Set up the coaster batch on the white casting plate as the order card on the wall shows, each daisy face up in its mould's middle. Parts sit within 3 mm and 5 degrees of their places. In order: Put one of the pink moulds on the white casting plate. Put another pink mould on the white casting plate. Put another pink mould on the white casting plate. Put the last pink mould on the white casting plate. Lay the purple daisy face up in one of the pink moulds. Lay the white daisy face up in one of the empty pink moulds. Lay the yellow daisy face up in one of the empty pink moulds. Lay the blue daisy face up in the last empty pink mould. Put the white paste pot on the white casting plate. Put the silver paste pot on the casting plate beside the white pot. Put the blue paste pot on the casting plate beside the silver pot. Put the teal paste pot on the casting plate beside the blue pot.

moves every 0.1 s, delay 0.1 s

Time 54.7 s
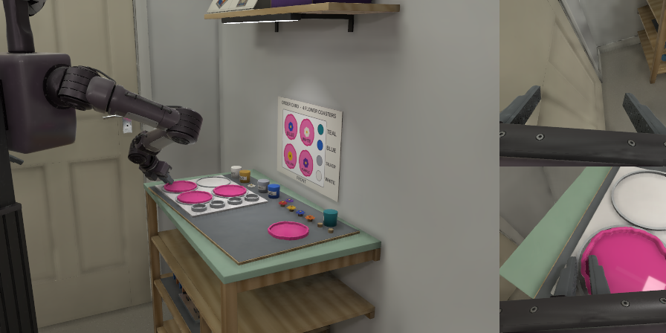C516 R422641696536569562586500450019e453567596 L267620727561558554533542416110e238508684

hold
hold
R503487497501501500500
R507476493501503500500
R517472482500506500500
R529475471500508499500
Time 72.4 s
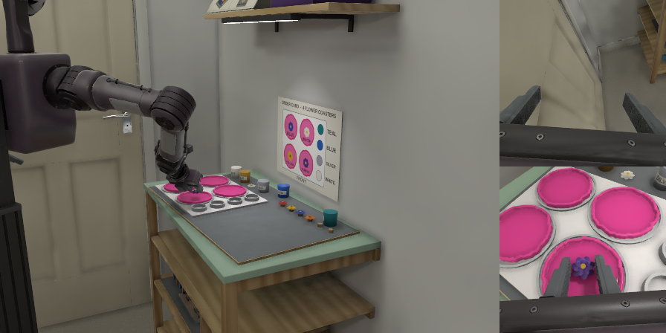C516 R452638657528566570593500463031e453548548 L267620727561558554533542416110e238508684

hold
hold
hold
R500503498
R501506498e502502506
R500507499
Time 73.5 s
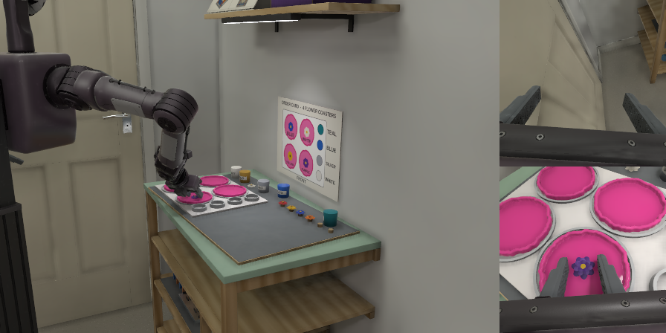C516 R452641657528566570593500463042e454549550 L267620727561558554533542416110e238508684

hold
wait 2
R502489501500501500500
R506479504500502500500
R517477512500505500500
R527479521501509500500
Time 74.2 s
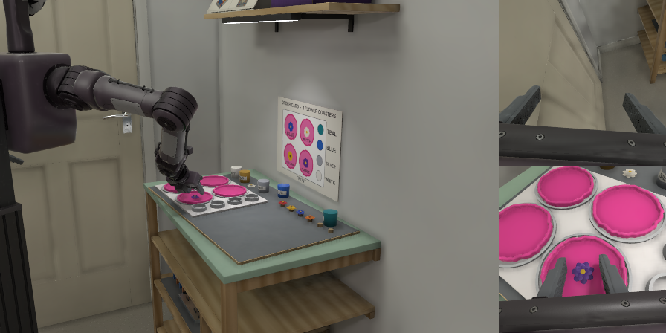C516 R454636659529566569592500461042e454547549 L267620727561558554533542416110e238508684

R535487528501511499500
R538495530501511499500
R539499531501512500500
R539499530501512500500e507511535
R539500530501512499500
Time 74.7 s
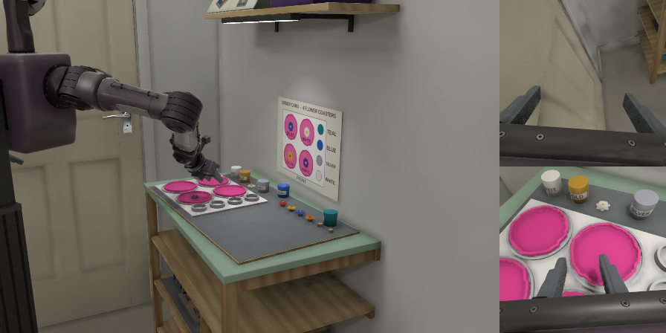C516 R473631675543565563582501443042e458552564 L267620728561558554533542416110e238507684

R538502530500512499500
R536505529500511499500
R533507526501510499500
R525508518501508500500
R516506511500505500500
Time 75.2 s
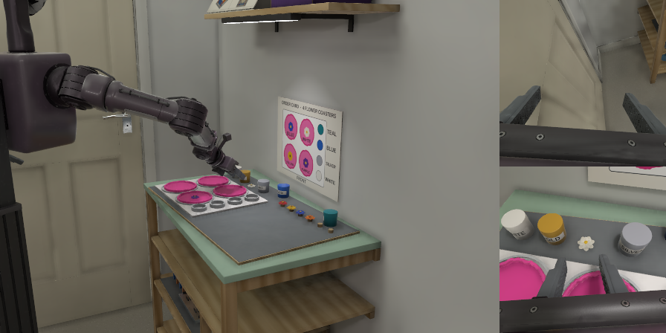C516 R493634691556563553568500427042e457559582 L267620728561558554533542416110e238508684

R507503504
hold
hold
hold
hold
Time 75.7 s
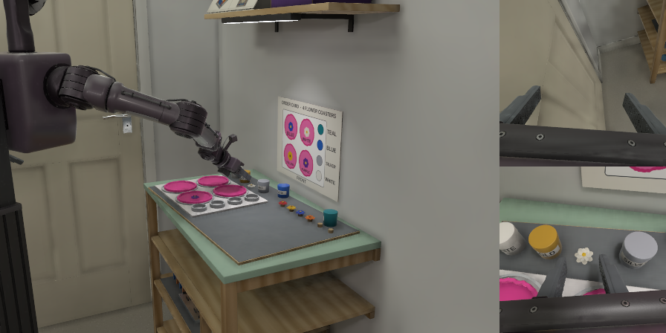C516 R496635693558564551566500425042e457560585 L267620727561558554533542416110e238508684

hold
R500501498
hold
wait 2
R505503504
R510508508
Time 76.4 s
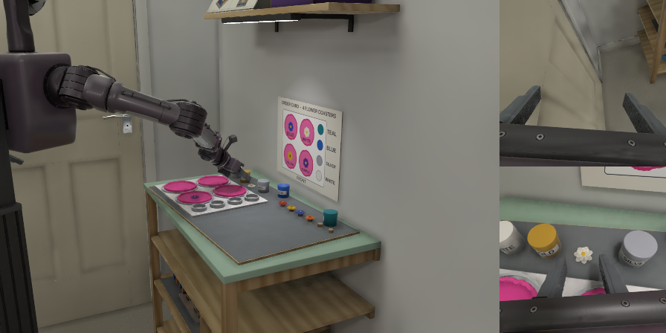C516 R496636693558564551566500425042e457561586 L267620727561558554533542416110e238508684

R514513511
R515515512
R511513509
R505510504
R502504501
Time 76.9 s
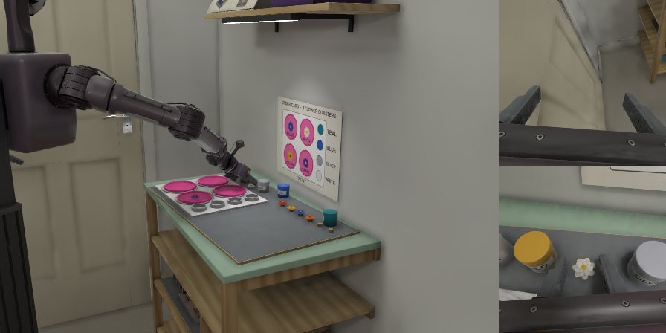C516 R503643699558564551566500425042e454565594 L267620728561558554533542416110e238508684

R501500499
hold
R500500499501501500497
hold
R500499499500500500500
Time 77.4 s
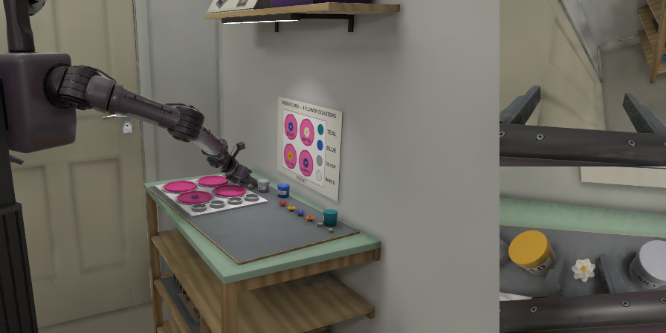C516 R503644700558563551566500425042e454565594 L267620727561558554533542416110e238508684

hold
R500499499500500500497
hold
R499499499500500500497
hold
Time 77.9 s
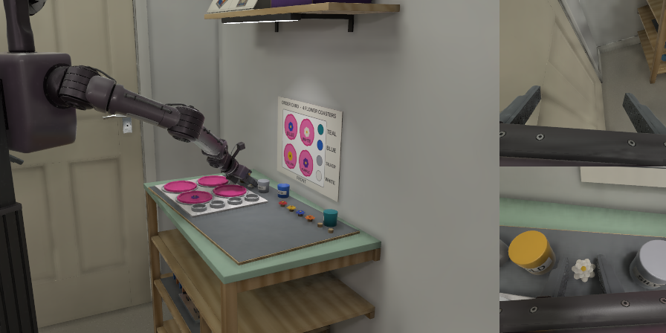C516 R503644700558563551566500425033e454565594 L267620727561558554533542416110e238508684

R500499499500500500497
hold
hold
hold
R499490496
R496480493501502500500
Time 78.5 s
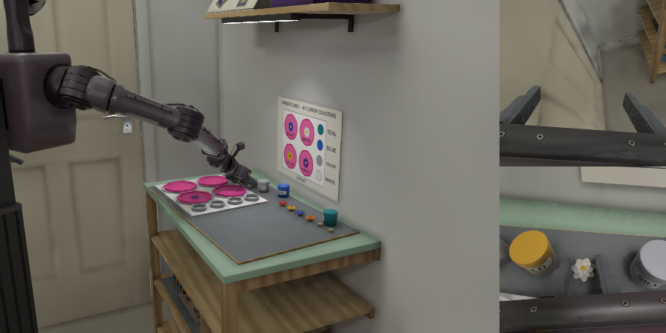C516 R503644700558564551566500425032e454564593 L267620727561558554533542416110e238508684

R489475483501508500500
R480478473500513500500
R475487467499516500500
R473497464499517500500
R473504464500517500500
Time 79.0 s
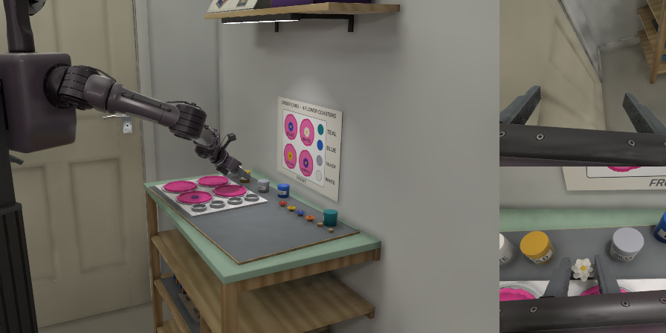C516 R494634687567563539550500413032e456563584 L267620727561558554533542416110e238508684

R475507466500516500500
R481510474500511500500
R489511484500506500500
R496507492500503500500
R498503497
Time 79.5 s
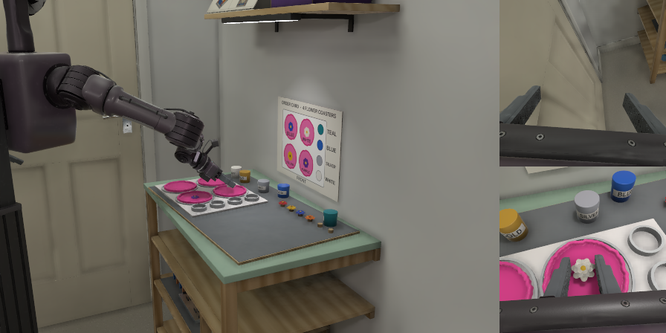C516 R484638674574563524531500405032e454568581 L267620727561558554533542416110e238508684

hold
hold
R500503499
R500506499
R500507499
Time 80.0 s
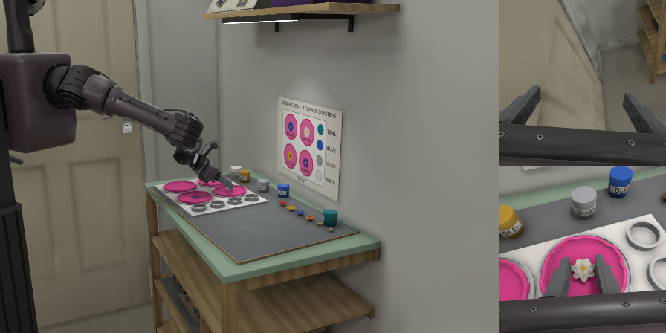C516 R483639674574563524531500405032e454568581 L267620727561558554533542416110e238508684

R500506499500500500511
hold
hold
R500500499
hold
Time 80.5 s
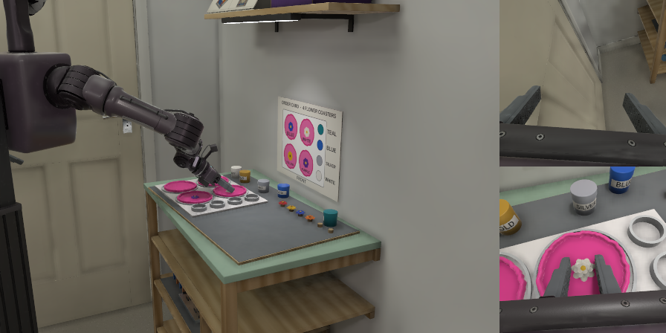C516 R483641674574563524531500405033e454568582 L267620727561558554533542416110e238508684

hold
hold
hold
R502490497e502496499
R505480494500499500500
R514475485500498500500
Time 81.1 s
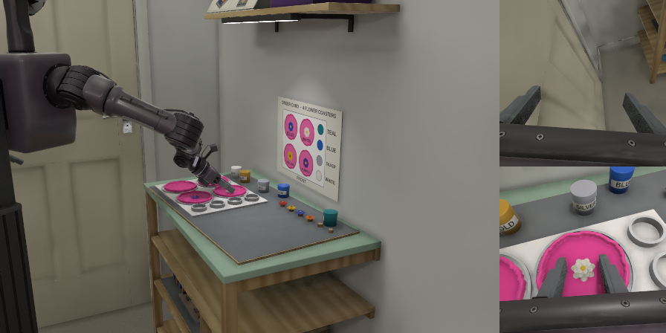C516 R484638674574563524531500405043e455566580 L267620728561558554533542416110e238508684

R522478475500497501497
R529486467500496501496
R533495464500496501500
R534500464500495501500
R533500464500495500500
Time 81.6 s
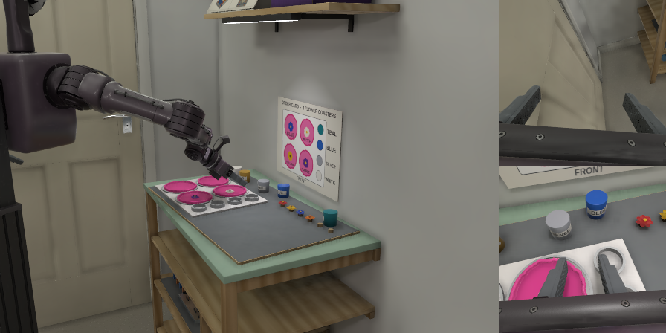C516 R498631659571564529537500407039e457554562 L267620727561558554533543416110e238508684

R533500464500496500500
R533500464500496501500
R533500464500495501500
R532500464500495500500
R531501465500496500500
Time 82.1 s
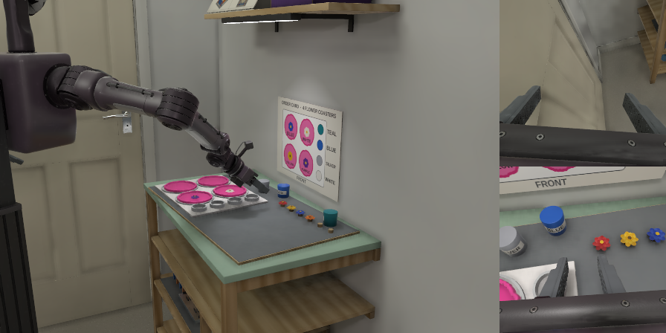C516 R517631640568565535545500411039e454545549 L267620727561558554533542416110e238508684

R529502468500496500500
R522503476500497500500
R514504483500498500500
R506502492
hold
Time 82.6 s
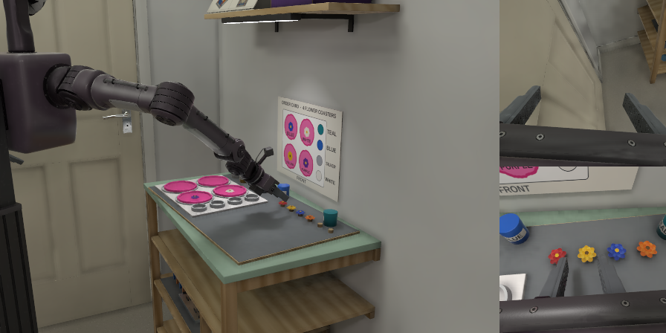C516 R529633627565565538550500414039e452543545 L267620727561558554533543416110e238508684

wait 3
R499499500
hold
R499498500
hold
hold
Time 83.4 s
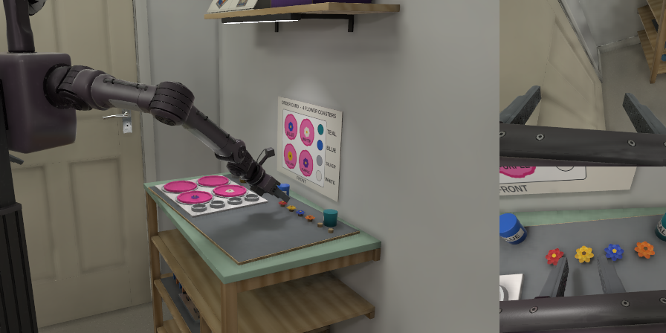C516 R529633627565565538550500414039e452543545 L267620727561558554533543416110e238508684

hold
R505504503
R511509506
R516513509
R517515509
R512514507
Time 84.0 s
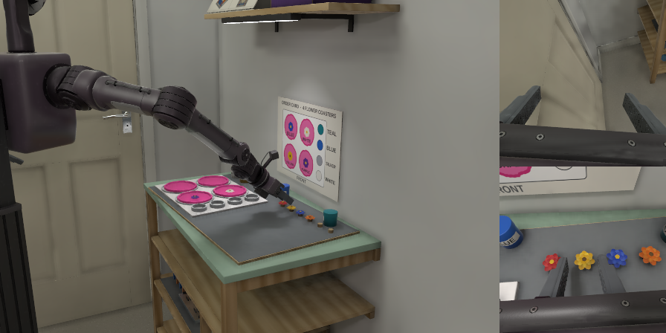C516 R534638630565565538550500414039e455549552 L267620727561558554533542416110e238508684

R506510503
R502505500
hold
hold
R499499499500500500497
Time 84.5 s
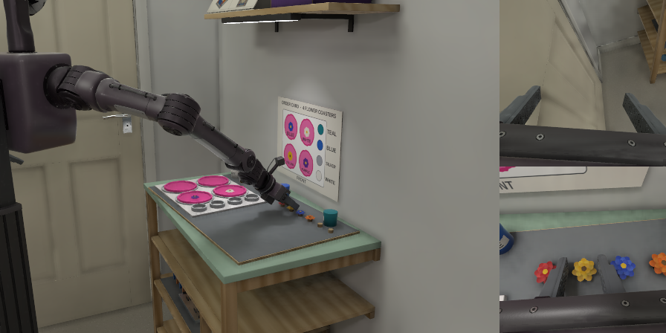C516 R537642632565565538550500414039e455551554 L267620727561558554533543416110e238508684

hold
hold
R499499500500500500496
hold
R499499500500500500497
hold
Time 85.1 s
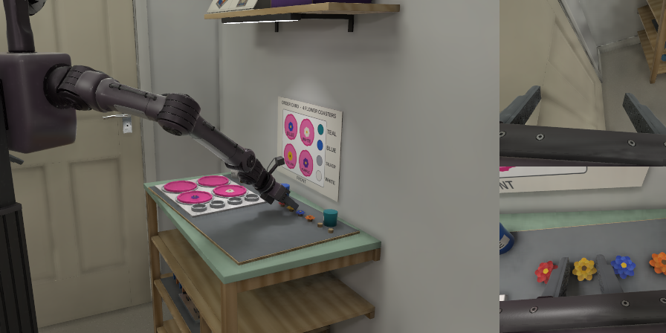C516 R537641632565565538550500414032e455551554 L267620727561558554533543416110e238508684

R500500499500500500497
hold
hold
R499500499500500500496
R499500499500500500509
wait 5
R497489501
R492478503500499500500
R480474511500498500500
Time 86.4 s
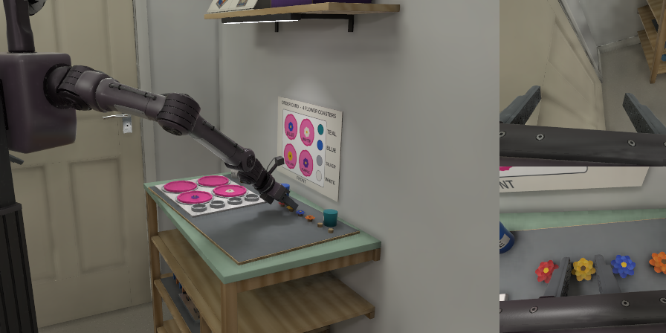C516 R536639632565565538551500414032e455549552 L267620727561558554533543416110e238508684

R467479518500497500500
R459487523500497500500
R456495525500498500500
R454499525500498500500
R454500525500497500500
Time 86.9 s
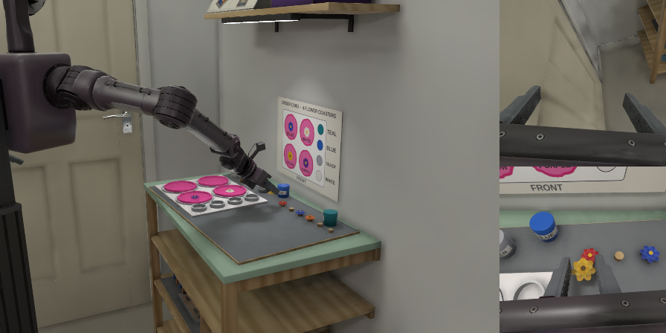C516 R516631643563566541554500416032e454547550 L267620727561558554533543416110e238508684

R454500525500497500500
R454499525501497500500e504504510
R453499525501497500500
R455499525500497500500
R454501525499497500500
